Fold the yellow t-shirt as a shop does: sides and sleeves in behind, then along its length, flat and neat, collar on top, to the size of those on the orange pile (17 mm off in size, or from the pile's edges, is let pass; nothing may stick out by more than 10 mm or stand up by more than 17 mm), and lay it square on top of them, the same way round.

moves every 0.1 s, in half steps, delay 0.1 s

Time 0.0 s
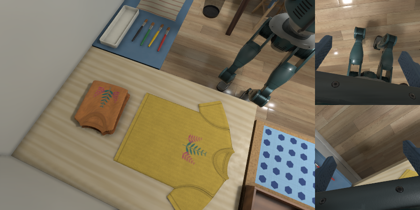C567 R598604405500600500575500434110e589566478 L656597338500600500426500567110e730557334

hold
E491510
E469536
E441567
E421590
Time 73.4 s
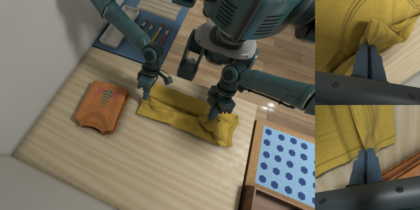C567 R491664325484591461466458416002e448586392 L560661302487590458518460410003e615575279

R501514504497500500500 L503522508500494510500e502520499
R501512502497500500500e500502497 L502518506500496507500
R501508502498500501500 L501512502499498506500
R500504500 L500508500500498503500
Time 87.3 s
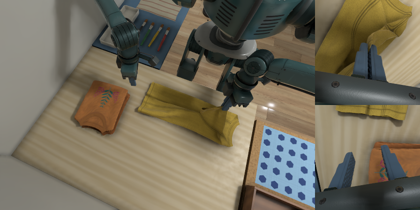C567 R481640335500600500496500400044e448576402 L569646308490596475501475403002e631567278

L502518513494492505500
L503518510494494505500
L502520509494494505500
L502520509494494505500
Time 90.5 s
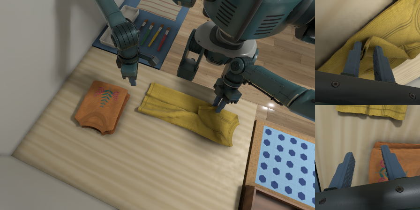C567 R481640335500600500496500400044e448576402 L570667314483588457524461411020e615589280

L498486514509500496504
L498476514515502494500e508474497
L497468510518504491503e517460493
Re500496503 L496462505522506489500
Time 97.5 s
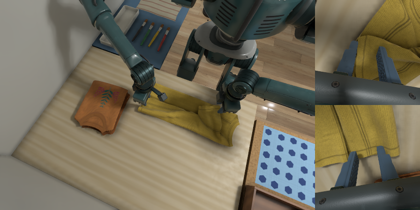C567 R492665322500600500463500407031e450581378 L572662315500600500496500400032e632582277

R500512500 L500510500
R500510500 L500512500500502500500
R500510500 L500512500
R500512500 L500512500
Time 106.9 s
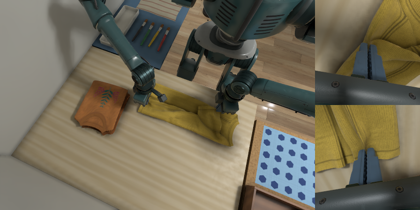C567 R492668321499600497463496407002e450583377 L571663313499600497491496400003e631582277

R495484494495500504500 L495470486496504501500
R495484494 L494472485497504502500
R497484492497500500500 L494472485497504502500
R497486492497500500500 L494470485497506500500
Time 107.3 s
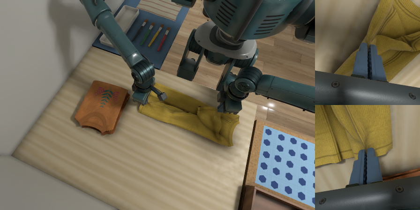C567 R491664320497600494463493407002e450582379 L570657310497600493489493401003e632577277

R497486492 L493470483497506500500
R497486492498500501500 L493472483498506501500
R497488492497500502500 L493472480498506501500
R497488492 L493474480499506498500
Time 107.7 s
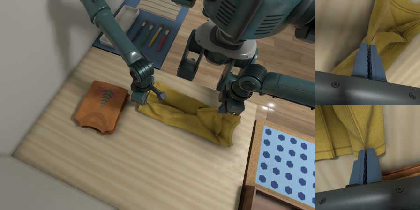C567 R490661318497600492463492407002e450581379 L569651307496600492484491402003e633573278

R496488491 L490474480497506500500
R495488489498500501500 L490476480497506500500
R496488491 L492478479500506500500
R496488491500500500500 L491478477500506500500
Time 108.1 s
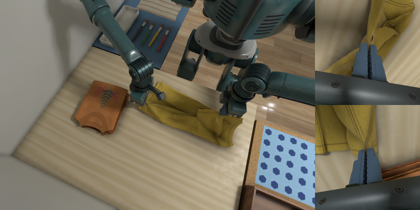C567 R489659316496600491463490408002e450580379 L567645302497599490480490403003e634570278

R496490491502500499500 L491478477502506499500
R496490491 L492480476502506499500
R496490491502500499500 L491480474502506499500
R496490491 L490480473502506499500
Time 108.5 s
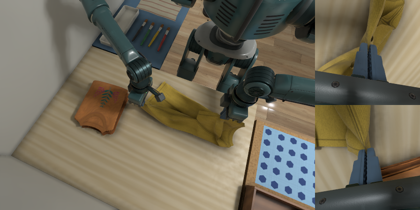C567 R488657314497600492463491408002e450579378 L565641297497600492476491403003e636568278

R495492489502500499500 L488482474502506499500
R496492488 L488486474502506499500
R496492488503500500500 L488486474502506499500
R495494489e503490488 L490488473502506499500e497488502
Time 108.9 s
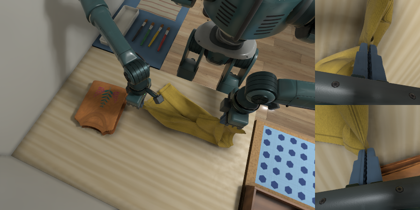C567 R487655312497600493463493407002e450578377 L563637292497600493472493404003e636567278

R495496489502500499500 L490490473502506499500e494490502
R495494489503500498500 L489492471503508498500
R496494488 L487492472504508499500
R496496488504500499500 L489494471504508499500
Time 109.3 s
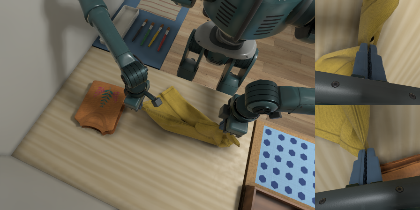C567 R486653310498600495463495407002e451577375 L560635286498600495467495406003e634565279

R495496489506500498500 L489494471503506498500
R493496488 L489494471503506498500
R495498489503500498500 L491496474503506498500
R497498490 L492498479504506499500
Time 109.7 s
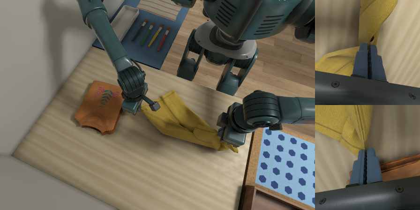C567 R485653307499600498463498407002e452576372 L558634280499600498463498407003e632566278

R498498494503500500500 L493500483
R498500497 L495500489500502500500
R499500498
hold
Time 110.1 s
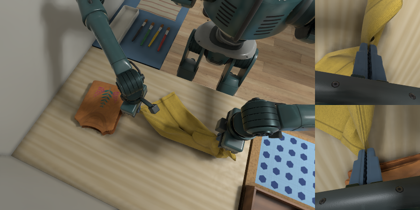C567 R485652306500600500463500407002e453576371 L556634277500600500460500408003e631567278

hold
hold
hold
hold
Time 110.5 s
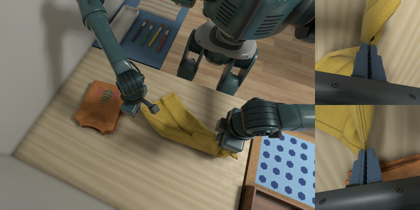C567 R485652306500600500463500407002e453576370 L557634277500600500460500408003e631567278

hold
hold
hold
hold
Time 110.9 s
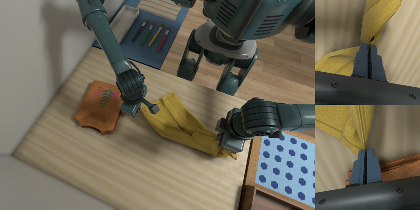C567 R485652306500600500463500407002e453576370 L557634277500600500460500408003e631567278

hold
R501502502 L505502506
R504502505 L508504514500498500500
R509504508 L512506523498496501500
R511506512 L514510529497496502500
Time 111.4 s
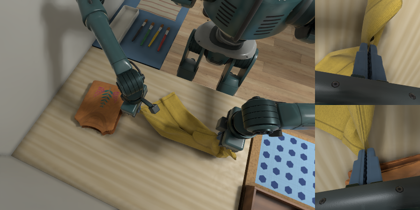C567 R485653306500600500463500407002e453577371 L557634278500600500461499408003e632567278

R511508512500500497500 L518512531496496501500
R513508511 L518514531497494500500
R512506509 L515516531498494501500
R512506509500502500500 L517518530497496502500
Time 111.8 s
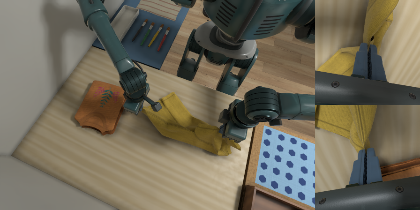C567 R488654309501600500463501407002e452577371 L561637284499600497464497407003e635567278

R512508509 L516520528497496502500
R513510511500502500500 L516520528498496501500
R512510509 L515524527498496501500
R510510510500502500500 L515526527497496500500
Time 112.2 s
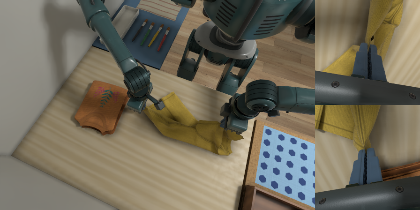C567 R490656311501600500462500408002e452578372 L564641290497600495467494406003e637569278

R512510509500502500500 L513526525497496500500
R512512509500502500500 L513526525498496501500e500504500
R512512509500502500500 L513528525498494501500
R510510510500504500500 L512528523498494501500
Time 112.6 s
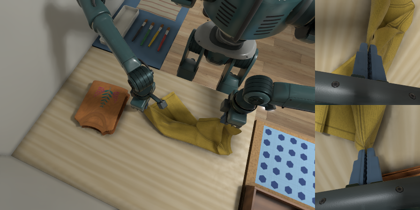C567 R492658312501600500461500408002e452579372 L567647296497600493470492405003e637570278

R510510510 L512530523500496500500
R512512509500504500500 L514530522503496500500
R510514507500504500500 L515530524504494499500
R510514507500504500500 L514530522503494498500
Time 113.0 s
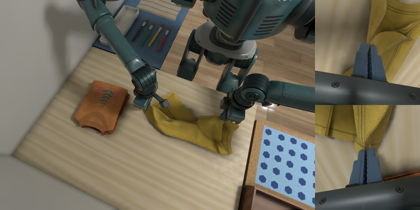C567 R495661315501600500458500409002e452580371 L570653301497600493474493404003e637574278

R510514507500504500500 L511532522502494499500
R510514507500504500500 L511532519503496500500
R509516508e500500497 L510534517504496499500
R508518507500502500500 L509534516506498498500
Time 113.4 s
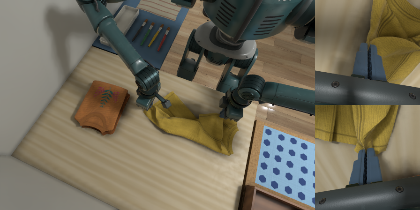C567 R497664316501600500456500410002e452582371 L572660305498600495478495403003e637578278

R505518504 L508532514505500496500
R505516504 L507526510506500498500
R502512503 L505520506
R501508502 L502512503502500499500
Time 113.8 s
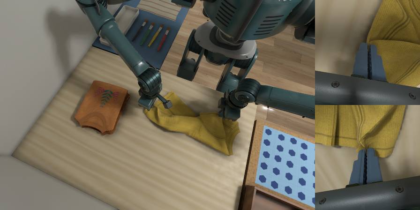C567 R498667317500600500455500411002e453583370 L574666308500600498479498402003e636583277

L501506502
L501504502502500499500
hold
hold
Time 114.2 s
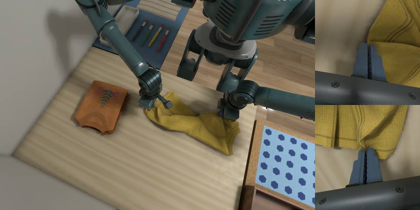C567 R498668317501600500455500411002e453583370 L574668309500600500479500402003e636584278

L500500500
hold
hold
R500500500500500500524 L500500500500500500525
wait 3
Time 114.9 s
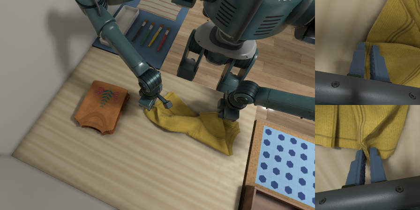C567 R498668318501600500455500411014e453583370 L574668309500600500479500402014e636584278

hold
hold
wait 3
R500488500500498500500 L500488500500502500500
R500472500500496500503 L502474499500504500500
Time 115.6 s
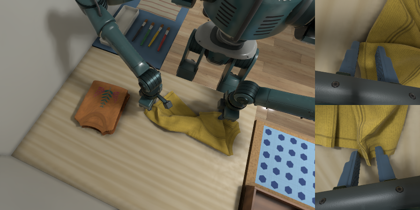C567 R498668318501600500455500411026e453583370 L574668309500600500479500402028e636584278

R500456500500496500500 L500460497500508500500
R500450503500494500500e498486507 L500452497500512500503e506462501
R498454504500488500500e497476512 L502452496500516500500
R498460504500484500500 L502458493500520500500
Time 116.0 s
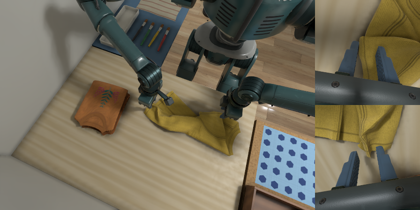C567 R498662318500600500457500410029e452580372 L575662309500600500475500403029e638579278

R498466504500480500500 L504464492500524500500
R496470508500478500500 L506466488500526500500
R494468509500478500500 L508464487500528500500
R494468512500478500500 L510466483500528500500
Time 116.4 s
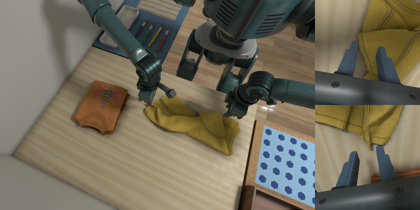C567 R498653319500600500469500405029e451576374 L575653307500600500460500408031e640572278

R495472514500478500500 L513468481500528500500
R495474516500478500500 L515470477500526500500
R491476519500478500500 L515472474500526500500
R491478522500476500503 L517474473500528500500
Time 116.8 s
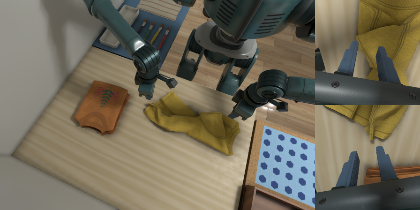C567 R496646322500600500487500401029e450574379 L578645303500600500440500420031e646568279

R491480522501476502500 L520478470502528499500
R491482524501478502500 L522480466500528500500
R489486525500478500500 L523482463500528500500
R490488527502478499500 L523486463500526500500
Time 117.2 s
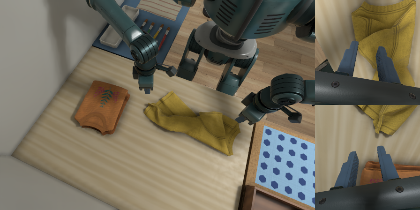C567 R494642327500600500504500400032e449573385 L582640296500600500425500434031e654566282

R489492525502480499500 L521490465500524500500
R491496522500484500500 L521494467500520500500
R493498518500488500500 L515496477500516500500
R495500511500492500500 L509498486500510500500
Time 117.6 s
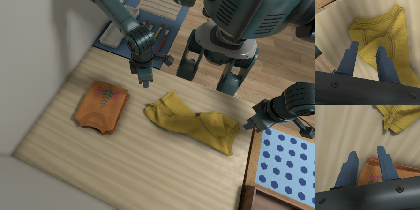C567 R492640331500600500518500402032e448573392 L587638289499600500415499447031e661566284

R496500505 L506500491
hold
hold
hold
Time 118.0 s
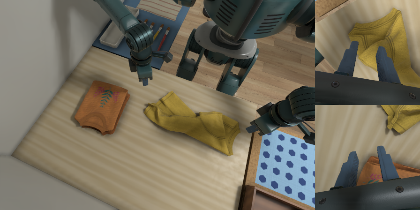C567 R491640334500600500523500403032e448574394 L589637286499600500412499452031e662566285

R510500500500496500500 L498500507500506500500
R523500501500492500500 L497502512500512500500
R537502500500488500500 L499504518500520500500
R544506500500486500500 L498506521500524500500
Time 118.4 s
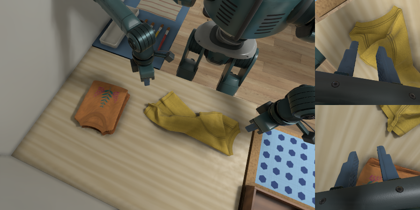C567 R494640334500600500525500403032e448573392 L588637288499600500410499456031e662566284

R546508499500486500500e506494458 L498508524500526500500
R544510500500484500500e510492456 L497510522500526500500
R543510498500484500500 L498514521500526500500
R540512498500484500500 L497516520500526500503
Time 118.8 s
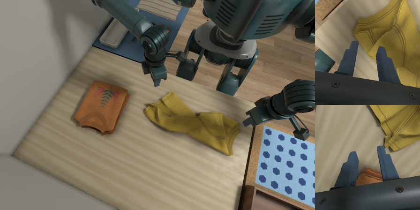C567 R503642333500600500536500407032e449572384 L588639292500600500404500473031e661568284

R539516499500484500500 L499520518502526499500e486500495
R537516500502484499500 L499522518502526499500
R536518498502486499500 L497522517500526500500
R532520496499486498500 L496524515500526500500
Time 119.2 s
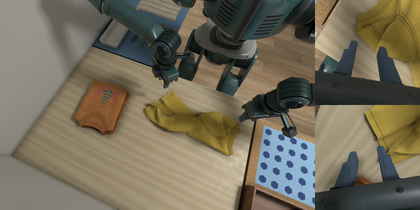C567 R512645333500600500547501411032e451573375 L587643296500600500400500493034e658568283

R530522498499484498500 L498526514500526500500
R529522499500484500500 L498526514500526500500
R528524497500484500500 L499528513500526500500
R526526495500484500500 L497530510500526500500
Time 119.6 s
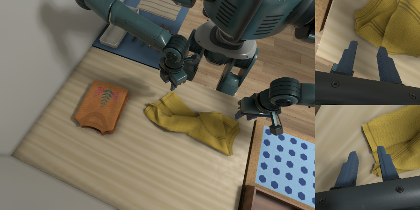C567 R518649333500600500556500417032e454575367 L587649300500600500401500512034e656571282

R522530496500486500500 L497534510500526500500
R520536497500488500500 L499538508500526500500
R518538497500490500500 L500540507500524500500
R515536497500492500500e515516477 L498536504500520500500
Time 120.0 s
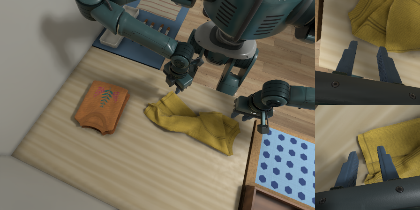C567 R523656332500600500564500424032e457579360 L586656302500600500405501531034e653575281

R509530498500494500500e508508484 L498528504500514500500
R504520499499496498500e504508492 L498518501500508500500e492506496
R503508500 L501508502500504500500e499498498
R500502500500498500500 L500502500
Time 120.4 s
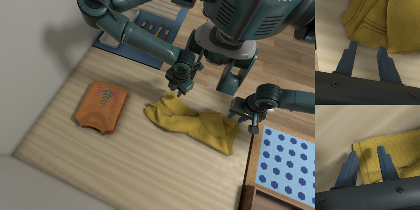C567 R526662331500600500568500427032e460581356 L586662302500600500409501542034e651578280

hold
hold
R502500499 L500500500
R502504499 L500504500
